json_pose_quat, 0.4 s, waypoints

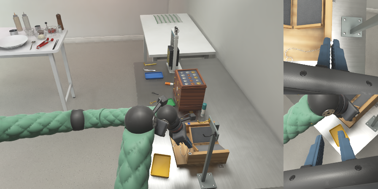R 842 179 388, 36 59 -72, 80 -59 -8, 28. L 1020 266 154, 52 -13 -84, -24 -97 0, 5. Camera 707 -415 981, 11 80 -60, 99 -15 -1
{"right": {"position": [0.842, 0.179, 0.388], "rotation": [0.202, -0.835, -0.404, -0.315], "gripper": 0.028}, "left": {"position": [1.020, 0.266, 0.154], "rotation": [0.035, 0.953, -0.113, 0.279], "gripper": 0.005}}

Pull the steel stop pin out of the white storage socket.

{"left": {"position": [0.937, 0.278, 0.277], "rotation": [0.165, 0.941, -0.189, 0.228], "gripper": 0.000}}
